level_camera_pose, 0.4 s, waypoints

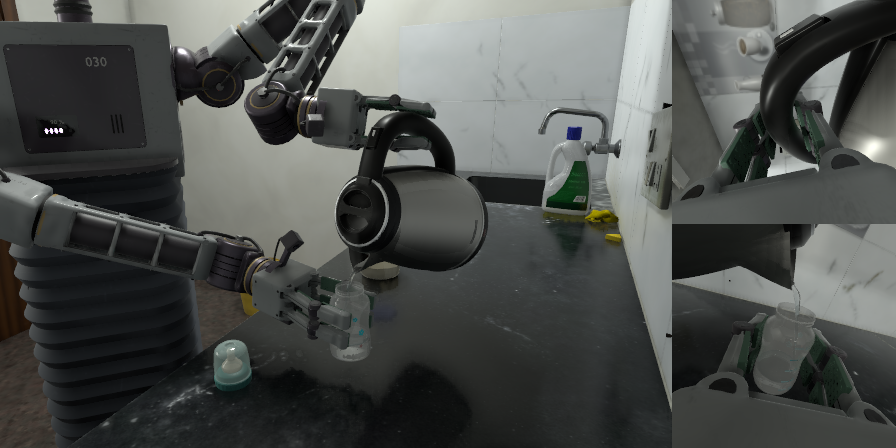R 13 295 548, 81 13 -57, -57 1 -82, 52. L 112 51 638, 92 8 -39, -16 97 -19, 32. Camera 377, -1 29 96, 100 3 0
R503574387581513443443501418052 L528513409592508461484597481032

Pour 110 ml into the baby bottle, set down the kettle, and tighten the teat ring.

R503574387581513443443501418042 L528512410592507461484597481022
